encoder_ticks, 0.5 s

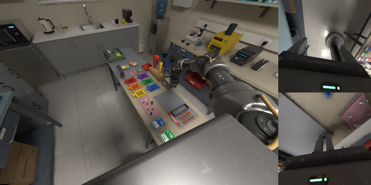R joints 82 44 -125 52 -53 18 -133, 560 -545 33, 0 0 -100, 86 -50 0, 10. L joints -30 139 34 103 -72 38 136, 477 416 438, 0 0 -100, 0 -100 0, 110. Torso joints 871. Base. Camera 121 -30 702, 59 -25 -77, -39 -92 0
2980,2548,631,2645,1442,2254,530,10,1711,3632,2433,3216,1224,2486,3594,110,871,0,0,2048

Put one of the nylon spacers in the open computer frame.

2963,2537,630,2622,1454,2261,527,8,1709,3635,2434,3214,1225,2487,3595,110,871,0,0,2048
